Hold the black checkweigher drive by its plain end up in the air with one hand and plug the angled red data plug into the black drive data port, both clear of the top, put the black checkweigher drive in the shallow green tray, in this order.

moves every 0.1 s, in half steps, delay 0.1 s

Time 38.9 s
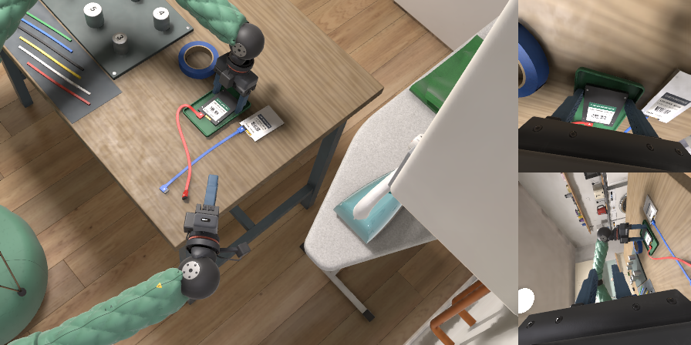C563 R496803397511500599500600500026e376836299 L503858482482597482572500430075e407759548

L498462502
L501444504
L503428504
L503422504e501490494
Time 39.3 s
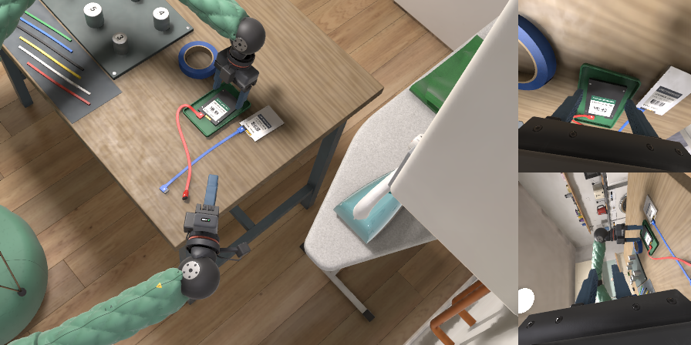C563 R496803397511500599500600500026e375836299 L504851482482597482572500430075e406757548

L503424506
L501438506
L501458504
L498478502
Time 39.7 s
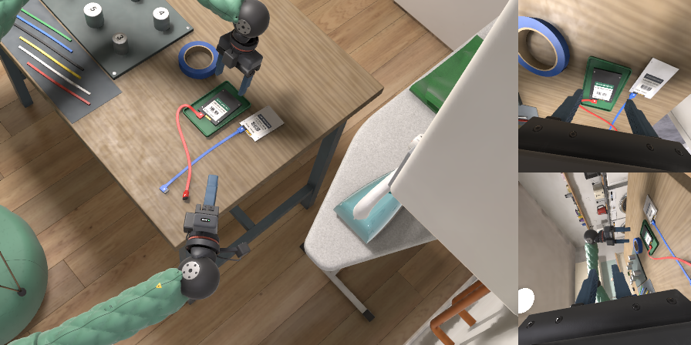C563 R496803397511500599500600500026e376836299 L505837483482597482572500430075e403753548

hold
hold
hold
hold
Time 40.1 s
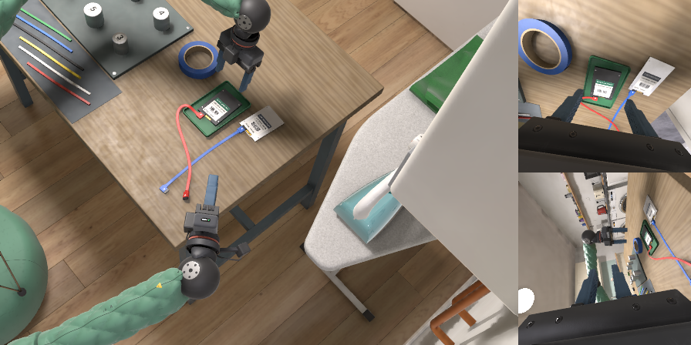C563 R496803397511500599500600500026e376836299 L505834484482597482572500430075e402753548

hold
hold
hold
hold
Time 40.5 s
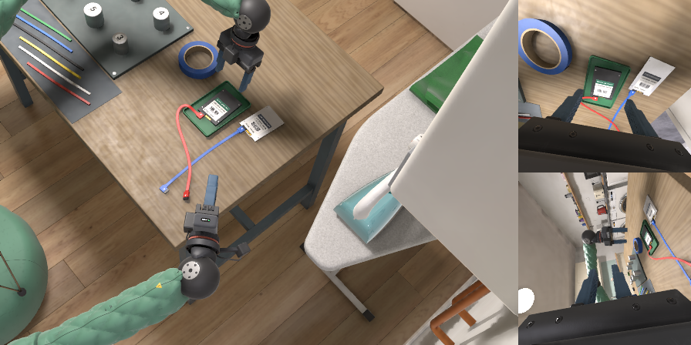C563 R496803397511500599500600500026e376836299 L505834484482597482572501430075e402753548

hold
hold
hold
hold
